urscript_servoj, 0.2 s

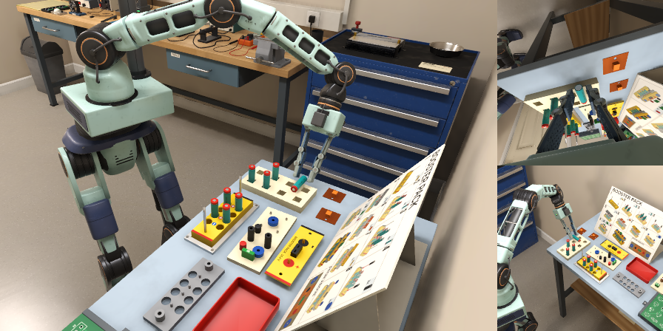R joints -44 65 0 57 -30 76 130, 540 314 900, 16 -52 -84, 96 29 0, 30. Torso joints 402. Base. Camera 1076 -354 1488, -63 54 -56, 64 77 3
servoj([-0.7748, 1.1413, 0.0062, 1.0016, -0.5234, 1.3276, 2.2691])
rq_move(200)
set_torso([0.402])
set_base([0.000, 0.000, 0.0000])

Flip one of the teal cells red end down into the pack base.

servoj([-0.8576, 1.2815, -0.0556, 0.8240, -0.5763, 1.4831, 2.2947])
